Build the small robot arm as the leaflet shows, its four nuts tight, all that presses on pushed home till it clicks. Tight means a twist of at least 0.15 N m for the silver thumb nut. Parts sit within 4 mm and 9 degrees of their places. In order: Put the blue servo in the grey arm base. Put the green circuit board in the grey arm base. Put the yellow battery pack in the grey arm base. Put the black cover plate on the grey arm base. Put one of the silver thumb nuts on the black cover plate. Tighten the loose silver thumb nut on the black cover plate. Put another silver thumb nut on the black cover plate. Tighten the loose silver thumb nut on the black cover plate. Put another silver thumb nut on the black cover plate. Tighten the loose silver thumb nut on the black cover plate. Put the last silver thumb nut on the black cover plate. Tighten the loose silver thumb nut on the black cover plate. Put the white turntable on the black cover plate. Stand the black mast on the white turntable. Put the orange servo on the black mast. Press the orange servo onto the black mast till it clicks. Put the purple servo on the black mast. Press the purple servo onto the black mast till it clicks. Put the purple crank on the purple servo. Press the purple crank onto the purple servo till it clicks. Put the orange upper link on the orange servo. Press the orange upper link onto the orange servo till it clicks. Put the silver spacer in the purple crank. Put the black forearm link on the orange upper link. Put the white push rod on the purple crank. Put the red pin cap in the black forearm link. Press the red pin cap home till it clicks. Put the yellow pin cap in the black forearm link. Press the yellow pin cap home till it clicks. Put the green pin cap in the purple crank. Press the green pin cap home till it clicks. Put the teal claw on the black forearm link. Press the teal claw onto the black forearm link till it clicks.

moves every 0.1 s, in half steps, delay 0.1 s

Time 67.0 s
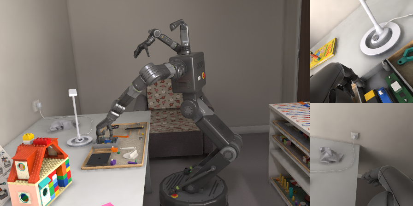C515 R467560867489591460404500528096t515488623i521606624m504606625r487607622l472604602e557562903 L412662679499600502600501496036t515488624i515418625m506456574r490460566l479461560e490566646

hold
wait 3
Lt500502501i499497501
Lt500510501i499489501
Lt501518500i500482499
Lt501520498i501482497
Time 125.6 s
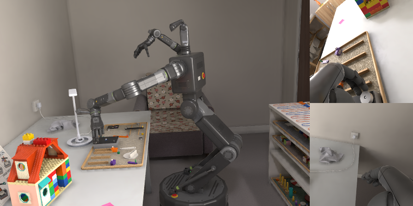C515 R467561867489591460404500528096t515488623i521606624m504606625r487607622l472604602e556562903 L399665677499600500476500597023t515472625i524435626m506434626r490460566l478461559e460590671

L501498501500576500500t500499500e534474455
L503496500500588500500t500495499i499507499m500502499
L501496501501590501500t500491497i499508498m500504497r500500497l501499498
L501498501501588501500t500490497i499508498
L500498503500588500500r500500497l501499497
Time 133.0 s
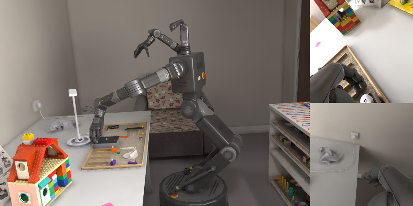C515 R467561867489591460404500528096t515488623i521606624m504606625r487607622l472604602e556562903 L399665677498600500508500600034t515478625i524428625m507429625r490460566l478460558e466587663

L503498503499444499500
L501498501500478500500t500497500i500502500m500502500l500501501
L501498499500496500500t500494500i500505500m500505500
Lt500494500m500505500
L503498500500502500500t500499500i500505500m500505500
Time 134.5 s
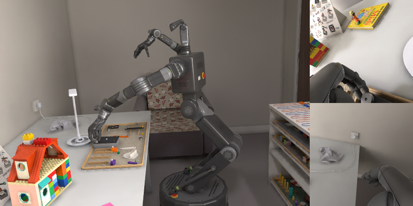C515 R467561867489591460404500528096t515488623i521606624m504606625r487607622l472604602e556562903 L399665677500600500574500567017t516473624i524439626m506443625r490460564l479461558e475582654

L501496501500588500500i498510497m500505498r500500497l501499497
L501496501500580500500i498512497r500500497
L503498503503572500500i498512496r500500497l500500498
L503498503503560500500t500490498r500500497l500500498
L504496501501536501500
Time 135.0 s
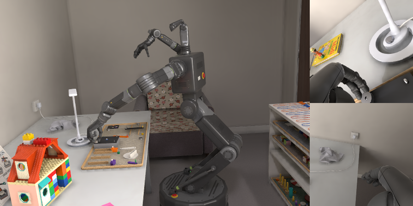C515 R467561867489591460404500528096t515488623i521606624m504606625r487607622l472604602e556562903 L398665677501600500600499503016t516472624i525439626m506443625r490460560l479460554e484578648

L504496501r500499498l500499498
hold
hold
L501496501500500500500i497512496r499499499l500499499
hold
hold
Lm500504499r500499499
L501496501500500500500
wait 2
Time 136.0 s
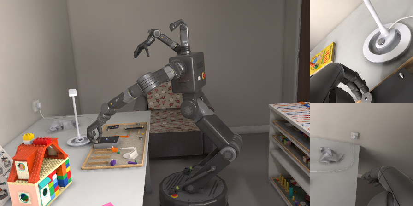C515 R467561867489591460404500528096t515488623i521606624m504606625r487607622l472604602e556562903 L398665677500600500600500491016t516472624i524439626m506444625r490458556l478458551e485578648

hold
L504498501501498499500t500490498i498510497m500503499r500499500
L504498501501496499500t500496499i499504499m500501499
L507498504t500501500i500499500m500499500r500501500
L510500510500492500500r500501500
L510502510500470497500t500502500i500499500m500499500
L507502507500446497500t500503500i500499499m500499499
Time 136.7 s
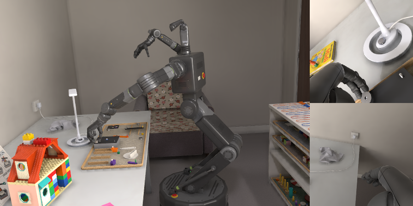C515 R467561867489591460404500528096t515488623i521606624m504606625r487607622l472604602e556562903 L399665677500600500600500495019t515473624i525436626m506441626r490458556l478458551e486578648

L504502507500430500500t500505500i499497499m500498499
L503500506500418500500t500507500i499491499m500489499r500502503l500500503
L503498503500412500500t500504500i499491499m500489499r500501506l501502505
L501498501500410500500t500501500i500496500m500491499r500501505l501503504
L500498500499410499500t500498500m500498500l500502504
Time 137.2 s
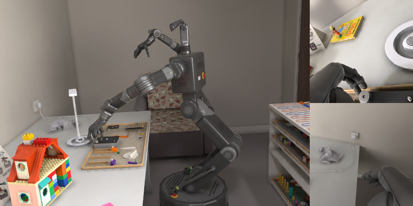C515 R467561867489591460404500528096t515488623i521606624m504606625r487607622l472604602e556562903 L400666678500600501585499552036t515480624i524428625m506429625r490460559l478459554e480581651

L499498501499408499500i500502500m500502500r500500502l500501503
L500498503497408500500r500500502l500500502e443524551
L500498503497410500500r500500502l500500502
L500496500500410500500r500500502
L501496501500410500500r500500502
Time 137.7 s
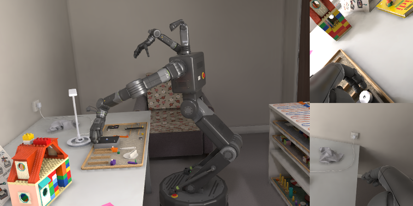C515 R467560867489591460404500528096t515488623i521606624m504606625r487607622l472604602e556562903 L400666678499600501523499597035t515478624i524428625m506428625r490460564l478461559e467587662

L501498501499428499500l501500500
L501498501499464499500
hold
L503496500
Lt500497500i500502500m500502500
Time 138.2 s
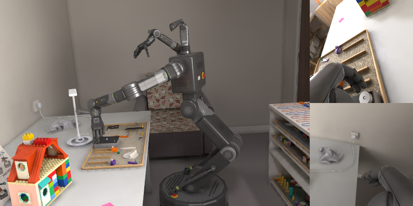C515 R467561867489591460404500528096t515488623i521606624m504606625r487607622l472604602e557562903 L400666678500600501475499597035t515478624i524428625m506428625r490460566l479461559e461592671

Lt500495500i500504500m500504500
Li500504500
Lt500496500i500504500m500504500
Lt500496500i500504500m500504500
Lt500496500i500504500m500504500
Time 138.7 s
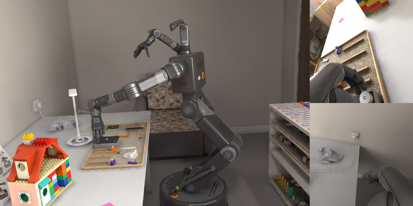C515 R467561867489591460404500528096t515488623i521606624m504606625r487607622l472604602e557562903 L400666678500600500476500597025t515473624i524433625m506432625r490460566l479461559e461592671

Lt500501500i500504500m500504500
Li500499500m500504501
Li500499500m500504501
Lm500505500
Lt500495499i500503500m500502499
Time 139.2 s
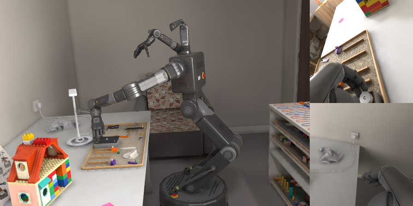C515 R467561867489591460404500528096t515488623i521606624m504606625r487607622l472604602e557562903 L400666678500600500476500597021t515473624i524435625m506439626r490460566l479461559e461592671

Lt500490498i499505499m500503498r500500498l500500498
Lr500500497
Li499504499m500504498r500500497l501500497
Lt501490497i499505498m500505497r500500497
Lt501488497i499506498m500506497r500500497l501499498
Lr500500497l500500498
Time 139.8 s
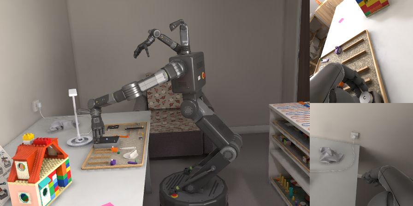C515 R467561867489591460404500528096t515488623i521606624m504606625r487607622l472604602e557562903 L400666678500600500476500597018t515471624i523436625m506439625r490460562l479461556e461592671

Lr500500497l500500498
Ll500500498
Lr500499498l500499498
L503496500
hold
Lr499499499l500499499
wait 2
L503496500500514500500r500499499l500499499
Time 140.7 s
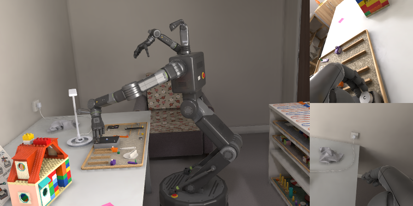C515 R467561867489591460404500528096t515488623i521606624m504606625r487607622l472604602e557562903 L400666678500600500476499597017t515470624i523436625m506439625r490459557l478459552e461592671

L503496500500530500500
L503496500500538500500
L503496500500538500500
L503496500500538500500
L501496501501538501500
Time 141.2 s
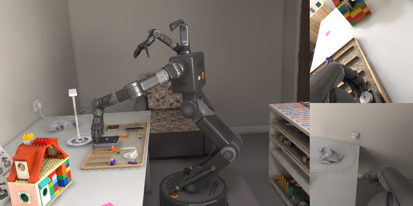C515 R467561867489591460404500528096t515488623i521606624m504606625r487607622l472604602e557562903 L400666678500600500499500600017t516470624i523436625m506439625r490458556l478458551e464590666

L501496501500538503500
L501496501499538501500e518482478
L501496501500538500500
L501496501500538500500
L501496501500538500500
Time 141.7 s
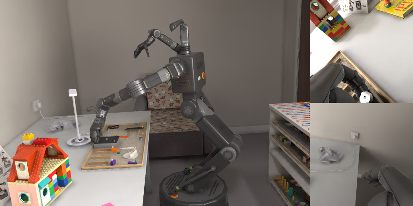C515 R467561867489591460404500528096t515488623i521606624m504606625r487607622l472604602e556562903 L400666678500600501535500594017t516470624i523436625m506439625r490458556l478458551e469587661

L501496501500538500500
L501496501501538501500
L503496503501536501500t498489496m500505498r500499499
L503496503500528500500
L503496503500518500500t498489496i499508498
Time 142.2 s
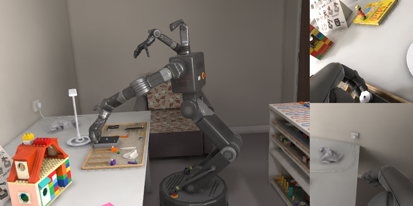C515 R467560867489591460404500528096t515488623i521606624m504606625r487607622l472604602e556562903 L400666678500600501562500579017t516469624i523436625m506439625r490458556l478458551e474584655

L503496503500512500500t499487496m499507497
L503496503500512500500t500485496i499510497m499508497
L503496503500512500500t500485495m499509497
L501496501501514501500
L501496501501522501500
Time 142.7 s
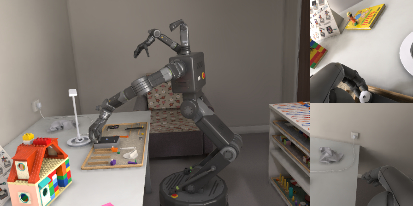C515 R467561867489591460404500528096t515488623i521606624m504606625r487607622l472604602e556562903 L400666678500600500573500569016t515469624i524436625m505439625r490457555l478458551e477583654

L501496501500532500500
L503496503500536500500t499491497i499507498m501505498
L503496503500538500500t500489497i499508498m501506498
L503496503500538500500t500487496i498509497m500507497
L503496503501538501500t500485495i498510497m500509496
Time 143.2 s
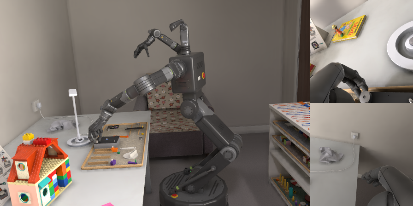C515 R467561867489591460404500528096t515488623i521606624m504606625r487607622l472604602e556562903 L400666677500600501588500548017t515469624i524436625m506438626r490457555l478458551e481581651

L503496503501538501500
L503496503500538500500
L504496504500538500500
L504496504500538500500
L503496503500538500500
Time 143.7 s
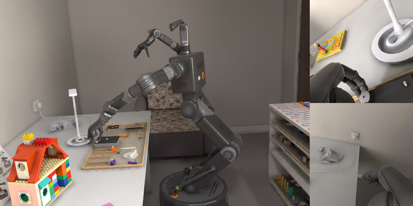C515 R467561867489591460404500528096t515488623i521606624m504606625r487607622l472604602e557562903 L400666678500600500599500516017t515469624i524436625m506438625r490457555l478458551e484578648

L501496501500536500500
L501496501501524501500
hold
hold
hold
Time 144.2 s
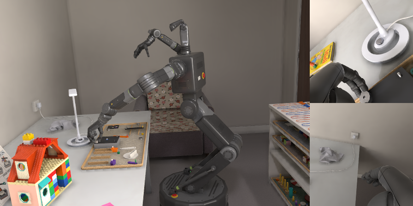C515 R467561867489591460404500528096t515488623i521606624m504606625r487607622l472604602e557562903 L399666678499600501600501492017t515469624i524436625m506438625r490457555l478458551e486578648

L503496503500498497500t501492498i499505499m500505498
Lt501500500i500501500m500501500
L503496503499498499500t500501500i500499500m500499500
L504498504499492499500t500502500i500499500m500499500
L504498504500470497500t500502500i500498500m500498500
L503498503501446499500t500503500i500498500m500498500
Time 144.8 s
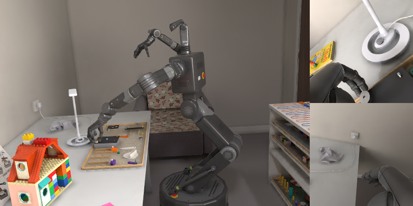C515 R467561867489591460404500528096t515488623i521606624m504606625r487607622l472604602e557562903 L400666678500600500600500493020t515471624i524434626m506436626r490457555l478458551e486578648

L501498501500428500500t500506500i500494499m500492499r500501504l501502502
L500498500500416500500m500492498l500501503
L500498500500412500500i500497500m500495499r500502507l501502506
L500498500499410499500m500499500r500501503l500501504e453524532
L500498500499410499500t500501501m500501501r500500502
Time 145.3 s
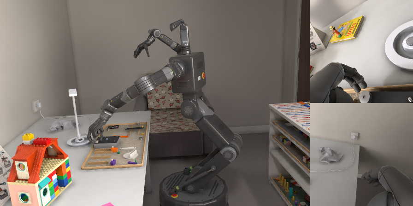C515 R467561867489591460404500528096t515488623i521606624m504606625r487607622l472604602e556562903 L400666678501600502589499546034t515477624i524428625m506427625r490458559l478459553e480581651

L499496501499410499500r500500502l500500502
L501498501500410497500m500501500e446524548
L501498501500410497500r500500502
L501498499499410499500r500500502l500500501
L503498500499410499500
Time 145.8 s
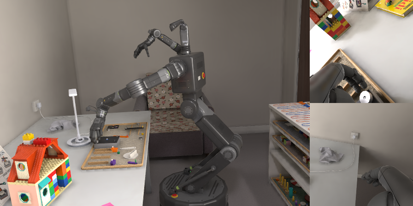C515 R467560867489591460404500528096t515488623i521606624m504606625r487607622l472604602e556562903 L400666678500600503523498597035t515478625i524428625m506428625r490459564l478460558e468587662

L503498500499430499500
L501498501500464500500l501501501
L503498500500490500500
L503496500
hold
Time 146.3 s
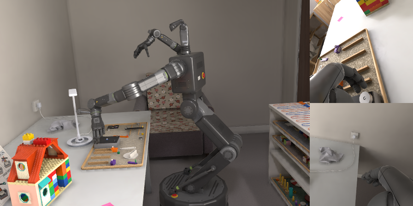C515 R467561867489591460404500528096t515488623i521606624m504606625r487607622l472604602e556562903 L400666678499600502475498597035t515478625i524428625m506428625r490459566l479461560e461592670

hold
Lt500494500i500505500m500505500
hold
Lt500494500i500505500m500505500
Lt500494500i500505500m500505500
